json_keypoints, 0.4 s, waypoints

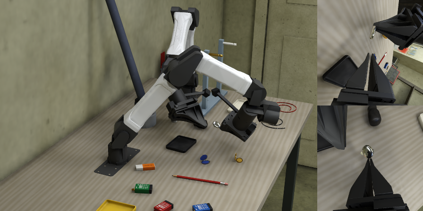R 322 -23 907, -42 45 -79, 28 89 35, 3. L 264 -53 921, 67 -37 -64, 51 -40 76, 6. Camera 832 -1630 1686, -39 84 -39, 90 43 0
{"right": {"points": [372.5, -76.1, 1001.2, 318.4, -32.9, 902.6, 324.8, -12.6, 910.6]}, "left": {"points": [183.6, -8.0, 998.6, 270.4, -57.9, 931.2, 257.2, -47.5, 911.5]}}

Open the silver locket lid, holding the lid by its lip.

{"right": {"points": [372.3, -76.1, 1002.0, 316.6, -30.2, 905.6, 323.1, -12.5, 912.3]}, "left": {"points": [185.3, -10.4, 999.9, 271.6, -62.2, 933.2, 258.8, -51.1, 913.2]}}
